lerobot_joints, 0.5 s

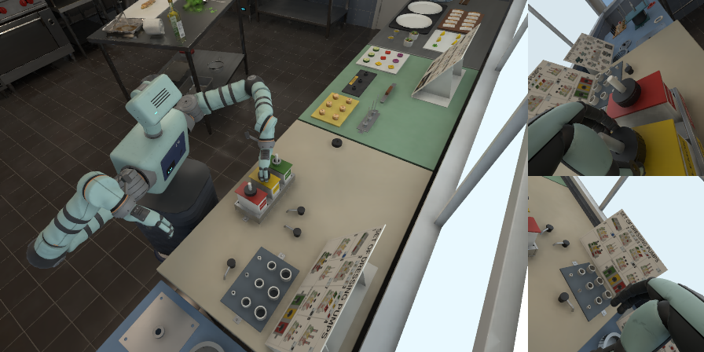R joints 136 125 -73 127 148 -117 74, 337 -376 300, 0 0 -100, 100 -1 0, 57, tips 12 5 104, 20 74 105, 5 74 105. L joints 104 57 -72 101 125 -66 10, 512 27 137, -1 0 -100, -28 96 0, 40, tips 18 -13 104, 18 -67 105, 3 -65 105. Torso joints 168. Base. Camera 797 -658 1019, -25 59 -77, 95 31 -7
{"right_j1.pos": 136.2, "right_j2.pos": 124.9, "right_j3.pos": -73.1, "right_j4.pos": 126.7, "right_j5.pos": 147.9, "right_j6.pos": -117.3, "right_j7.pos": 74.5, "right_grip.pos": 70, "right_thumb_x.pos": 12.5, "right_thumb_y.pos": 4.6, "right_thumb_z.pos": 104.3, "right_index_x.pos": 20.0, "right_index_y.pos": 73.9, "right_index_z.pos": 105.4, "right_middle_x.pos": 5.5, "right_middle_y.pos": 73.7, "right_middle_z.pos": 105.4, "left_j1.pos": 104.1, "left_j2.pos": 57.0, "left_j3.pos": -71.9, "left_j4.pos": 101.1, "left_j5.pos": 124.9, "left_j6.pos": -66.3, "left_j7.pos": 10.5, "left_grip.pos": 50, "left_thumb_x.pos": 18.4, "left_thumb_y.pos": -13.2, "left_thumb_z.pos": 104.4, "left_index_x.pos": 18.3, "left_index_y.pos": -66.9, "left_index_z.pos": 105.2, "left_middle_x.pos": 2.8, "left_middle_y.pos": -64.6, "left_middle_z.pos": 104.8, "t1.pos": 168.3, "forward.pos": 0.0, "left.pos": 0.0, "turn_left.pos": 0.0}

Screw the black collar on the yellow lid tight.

{"right_j1.pos": 136.2, "right_j2.pos": 124.9, "right_j3.pos": -73.0, "right_j4.pos": 126.7, "right_j5.pos": 148.0, "right_j6.pos": -117.4, "right_j7.pos": 74.5, "right_grip.pos": 71, "right_thumb_x.pos": 11.9, "right_thumb_y.pos": 4.2, "right_thumb_z.pos": 104.9, "right_index_x.pos": 20.0, "right_index_y.pos": 74.0, "right_index_z.pos": 105.4, "right_middle_x.pos": 5.4, "right_middle_y.pos": 73.6, "right_middle_z.pos": 105.4, "left_j1.pos": 104.6, "left_j2.pos": 57.4, "left_j3.pos": -72.5, "left_j4.pos": 102.0, "left_j5.pos": 123.6, "left_j6.pos": -65.6, "left_j7.pos": 12.8, "left_grip.pos": 31, "left_thumb_x.pos": 10.2, "left_thumb_y.pos": -52.1, "left_thumb_z.pos": 88.5, "left_index_x.pos": 18.0, "left_index_y.pos": -45.3, "left_index_z.pos": 100.3, "left_middle_x.pos": 5.4, "left_middle_y.pos": -46.0, "left_middle_z.pos": 98.1, "t1.pos": 168.3, "forward.pos": 0.0, "left.pos": 0.0, "turn_left.pos": 0.0}
